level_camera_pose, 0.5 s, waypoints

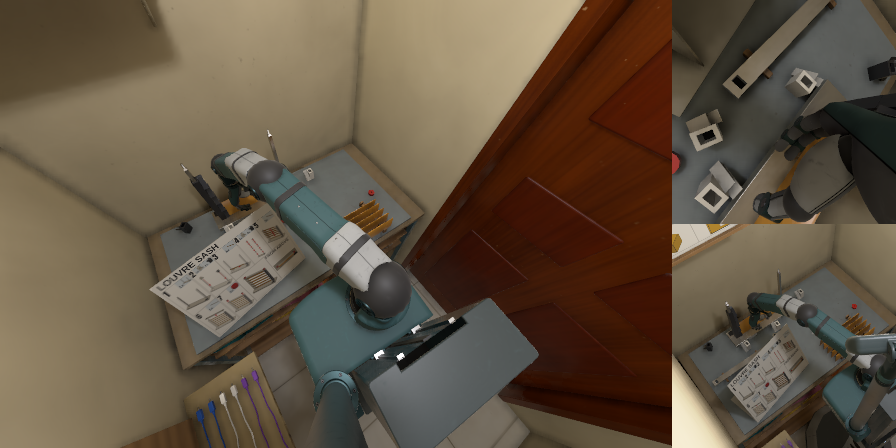R -365 792 587, 46 81 37, -71 58 -39, 51, tips 15 14 124, 24 80 125, 7 80 125. Base. Camera 1695, 0 86 51, 100 0 0
R409698397546581537429558461051t500500500i500500500m500500500 B500500500

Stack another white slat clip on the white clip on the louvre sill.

R412698395560580494421560509050m500501500
